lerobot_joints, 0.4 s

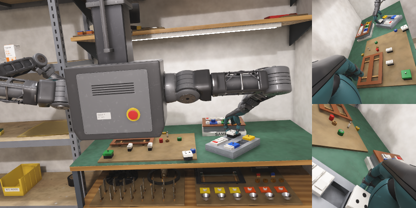R joints 45 92 -65 98 122 -44 -58, 453 -478 69, 0 1 -100, 70 72 1, 40, tips 15 21 124, 24 76 125, 6 76 125, -10 44 55. L joints 63 117 -46 127 136 -70 -46, 321 383 329, 1 1 -100, -51 86 0, 96, tips 15 12 123, 21 -106 124, 4 -106 125, -13 -107 122. Torso joints 378. Base. Camera -924 -256 538, 97 13 -21, 12 -99 -8
{"right_j1.pos": 44.5, "right_j2.pos": 91.8, "right_j3.pos": -65.2, "right_j4.pos": 98.0, "right_j5.pos": 122.2, "right_j6.pos": -44.0, "right_j7.pos": -58.4, "right_grip.pos": 41, "right_thumb_x.pos": 14.8, "right_thumb_y.pos": 21.1, "right_thumb_z.pos": 124.3, "right_index_x.pos": 23.6, "right_index_y.pos": 75.6, "right_index_z.pos": 125.5, "right_middle_x.pos": 6.0, "right_middle_y.pos": 75.7, "right_middle_z.pos": 125.0, "right_ring_x.pos": -9.9, "right_ring_y.pos": 43.6, "right_ring_z.pos": 55.2, "left_j1.pos": 62.9, "left_j2.pos": 116.6, "left_j3.pos": -46.4, "left_j4.pos": 127.0, "left_j5.pos": 136.3, "left_j6.pos": -70.4, "left_j7.pos": -46.2, "left_grip.pos": 100, "left_thumb_x.pos": 15.0, "left_thumb_y.pos": 12.0, "left_thumb_z.pos": 123.1, "left_index_x.pos": 21.1, "left_index_y.pos": -105.7, "left_index_z.pos": 124.2, "left_middle_x.pos": 4.0, "left_middle_y.pos": -106.2, "left_middle_z.pos": 125.3, "left_ring_x.pos": -12.5, "left_ring_y.pos": -106.9, "left_ring_z.pos": 121.5, "t1.pos": 377.9, "forward.pos": 0.0, "left.pos": 0.0, "turn_left.pos": 0.0}

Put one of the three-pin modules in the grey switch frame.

{"right_j1.pos": 43.6, "right_j2.pos": 90.8, "right_j3.pos": -66.0, "right_j4.pos": 97.1, "right_j5.pos": 122.5, "right_j6.pos": -42.7, "right_j7.pos": -59.5, "right_grip.pos": 26, "right_thumb_x.pos": 16.4, "right_thumb_y.pos": 43.0, "right_thumb_z.pos": 118.4, "right_index_x.pos": 22.5, "right_index_y.pos": 64.2, "right_index_z.pos": 123.6, "right_middle_x.pos": 6.4, "right_middle_y.pos": 64.7, "right_middle_z.pos": 122.0, "right_ring_x.pos": -9.9, "right_ring_y.pos": 43.0, "right_ring_z.pos": 55.5, "left_j1.pos": 62.9, "left_j2.pos": 116.6, "left_j3.pos": -46.4, "left_j4.pos": 127.0, "left_j5.pos": 136.3, "left_j6.pos": -70.4, "left_j7.pos": -46.2, "left_grip.pos": 100, "left_thumb_x.pos": 15.0, "left_thumb_y.pos": 11.9, "left_thumb_z.pos": 123.1, "left_index_x.pos": 21.1, "left_index_y.pos": -105.6, "left_index_z.pos": 124.2, "left_middle_x.pos": 4.0, "left_middle_y.pos": -106.2, "left_middle_z.pos": 125.3, "left_ring_x.pos": -12.6, "left_ring_y.pos": -106.9, "left_ring_z.pos": 121.5, "t1.pos": 377.9, "forward.pos": 0.0, "left.pos": -0.1, "turn_left.pos": 0.0}
